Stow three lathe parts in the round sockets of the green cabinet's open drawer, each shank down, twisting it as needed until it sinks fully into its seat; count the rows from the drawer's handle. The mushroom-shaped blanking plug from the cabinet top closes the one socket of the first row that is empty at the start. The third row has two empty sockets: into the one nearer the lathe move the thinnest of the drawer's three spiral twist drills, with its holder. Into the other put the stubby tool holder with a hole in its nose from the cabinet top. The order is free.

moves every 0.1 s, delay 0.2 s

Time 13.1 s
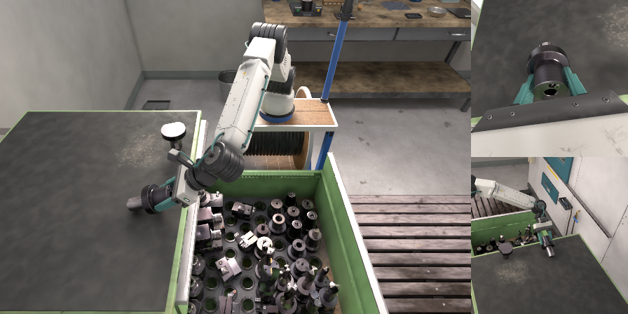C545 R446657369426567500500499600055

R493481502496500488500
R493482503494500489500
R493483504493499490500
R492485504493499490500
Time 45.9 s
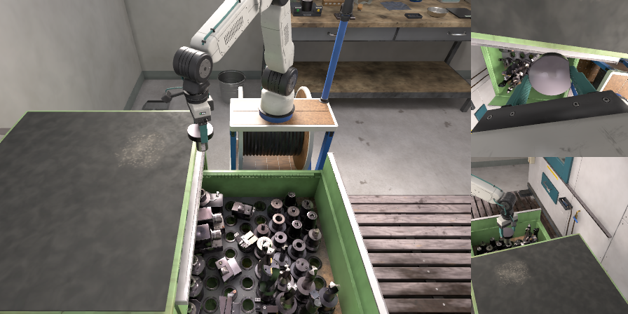C545 R477646422500600500465500594074

R549505482500499500500
R547509482500499500500
R546514483500499499500
R545518484
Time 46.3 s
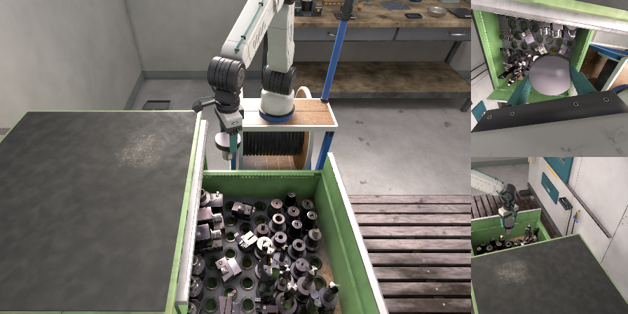C545 R499650414500600500464500593074

R543521484500499500500
R541526485
R539529486
R538530486
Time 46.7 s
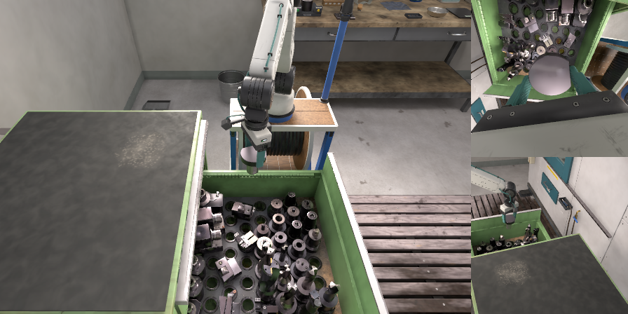C545 R518661407500600500463500593074

R538530486500499500500
R538531486
R537531486
R537531486
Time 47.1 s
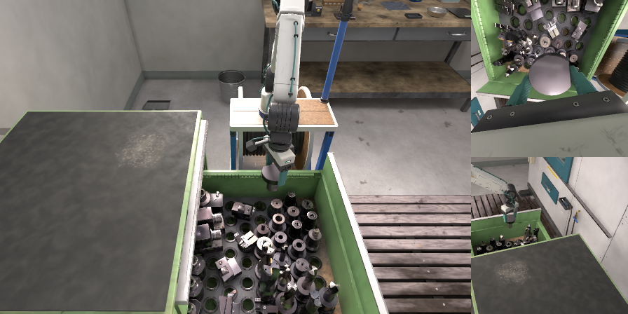C545 R535676401500600500462500592074

R537530486
R537530486500499500500
R537531486
R538531486
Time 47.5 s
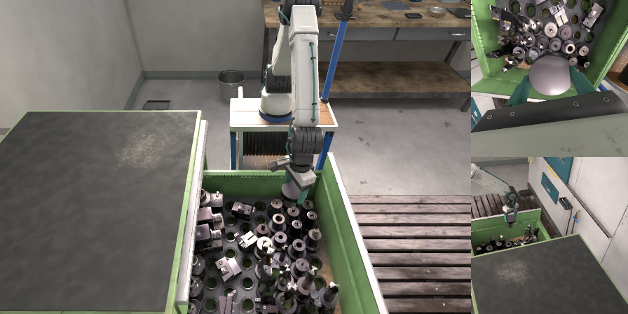C545 R552692395500600500461500592074

R537531486
R536532486
R534534487501499500500
R531537489
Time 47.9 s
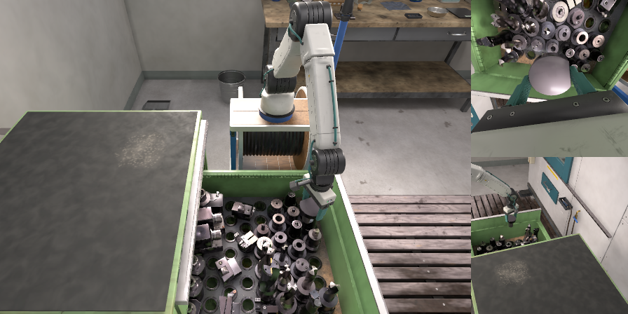C545 R569707389500600500461500592074

R527540490
R521544492
R516545494
R510544497500499500500
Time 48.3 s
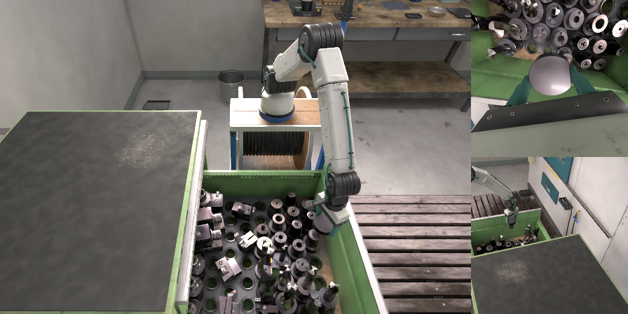C545 R581726385500600500460500592074

R505538498
R502528500
R500518500
R500507500
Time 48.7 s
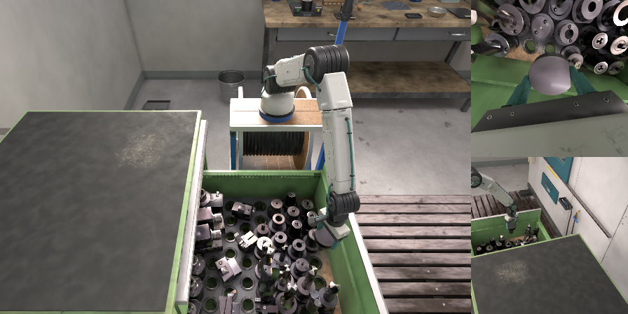C545 R584745384500600501459500591074

hold
hold
R499495500
hold
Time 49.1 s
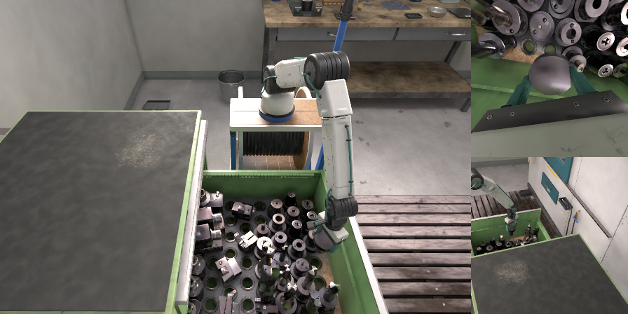C545 R585748384500600500460500591074

hold
R500505500
R500516500
R500527501
R500531501
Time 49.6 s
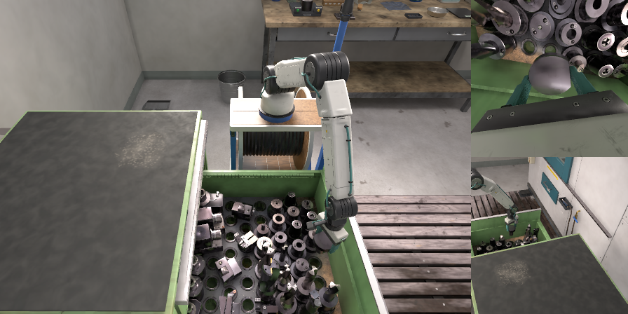C545 R584751384500600500460500591074

R500533501
R500531500
R500525500
R500518500500501500500
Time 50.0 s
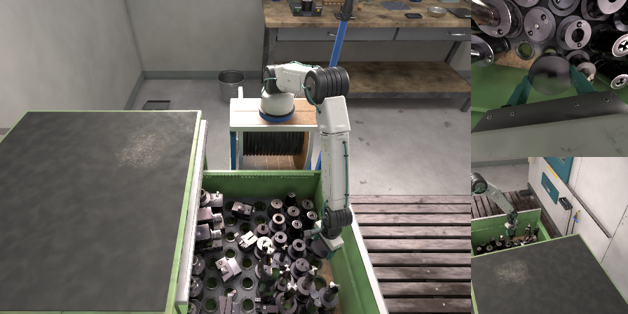C545 R584766384500600500460500591074

R499511501500503500500
R499506500500505500500
R500503500500506500500
R500502500500507500500
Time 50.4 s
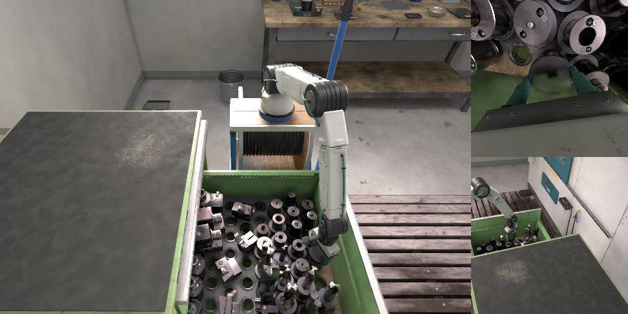C545 R584776384500600500462500593074

R500499500
R500497500500500500500
R500496500500494500500
R500496499500489500500
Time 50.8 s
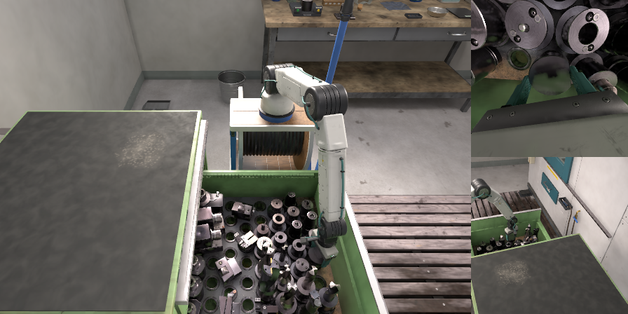C545 R584778384500600500469500595074

R502496500500487500500
R503496502500488500500
R501496503500498500500
R498496503500509500500
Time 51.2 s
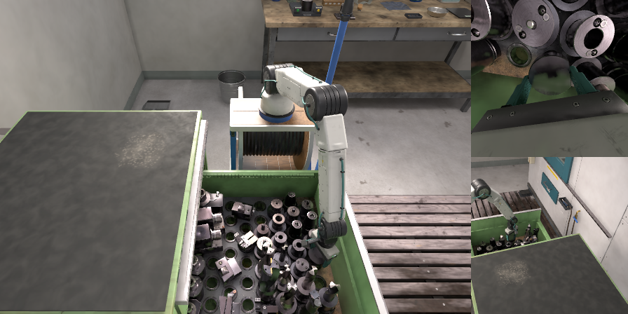C545 R585778384500600500454500589074

R496496501500513500500
R496496499500512500500
R499498499501502501500
R501499500501493501500
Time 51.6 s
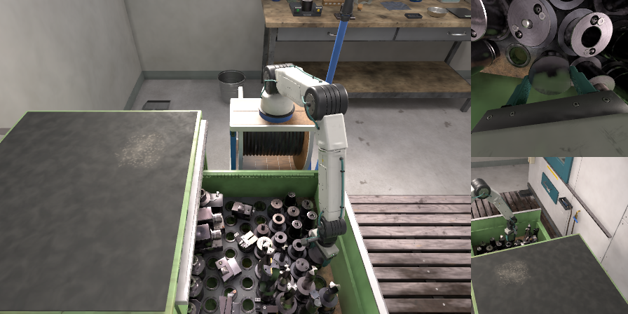C545 R584778384501600499465501594074

R501499500500493500500
R500497500500497500500
R500495500
hold
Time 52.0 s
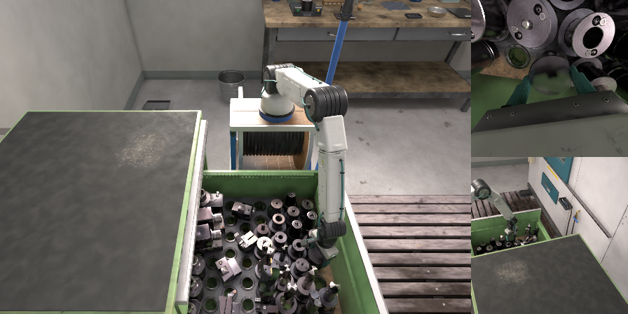C545 R584780384501600500460500592074

R500496500
R500501500
R500506500
R500510500500498500500
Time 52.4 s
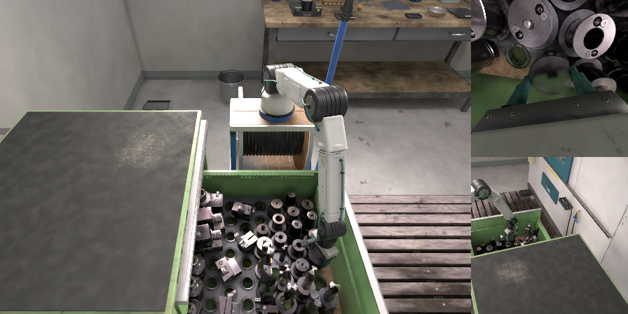C545 R584780384500600500460500591074

R500512500500497500500
R500510501500496500500
R500505500500495500500
R500502500500495500500
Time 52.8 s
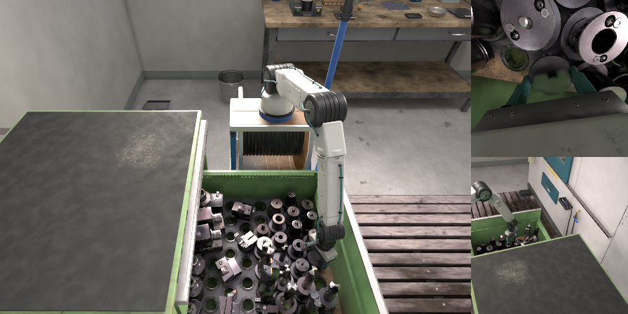C545 R584786384500600500457500590074

R500501500500496500500
R500503500
R500505500500499500500
R500505501
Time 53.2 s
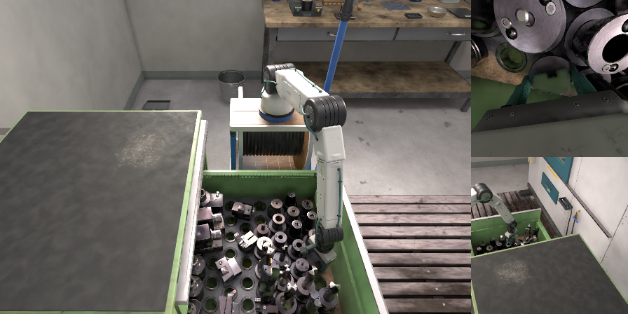C545 R584789384500600500451500587074

R500503500
R500500500
R500498500
hold
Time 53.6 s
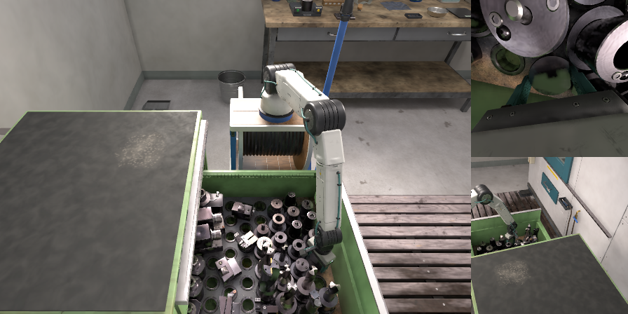C545 R584793384500600500450500587074

R500497500
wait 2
R500502500500500500510
R500502500500500500505
hold
R500501501
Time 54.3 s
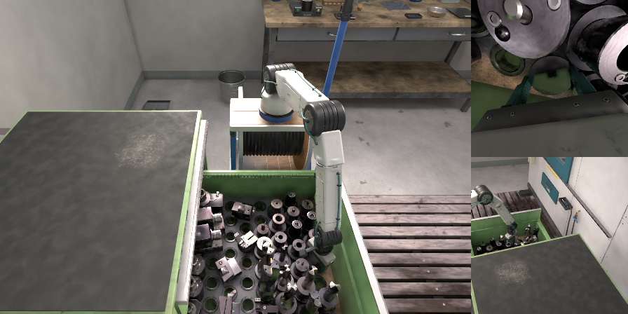C545 R584793384500600500450500587074

R500501501
R500498501
R500490501
R500482500
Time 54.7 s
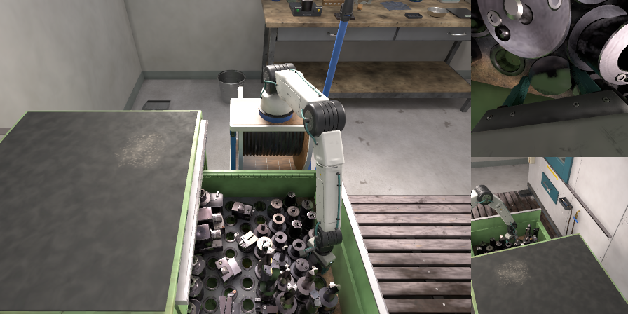C545 R584793384500600500450500587084

R500475500
R500472501
R500467500
R500463500
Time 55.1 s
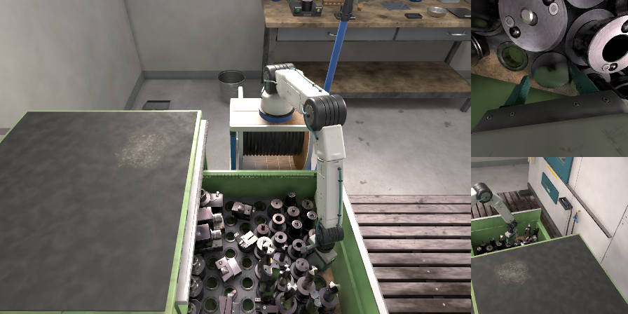C545 R584785384500600500450500587079

R499457499
R498453500
R497451500
R497450500
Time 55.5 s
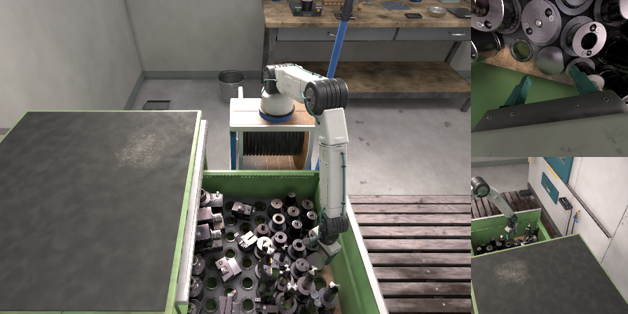C545 R584767384500600500450500587079

R495450500
R493451500
R493454500
R493458500
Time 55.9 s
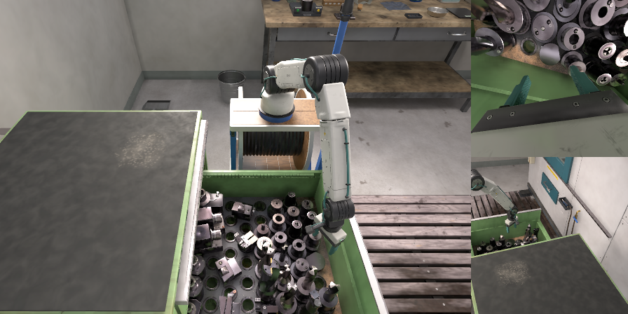C545 R582745384500600500450500587079

R494467501
R496477500
R499489500
hold
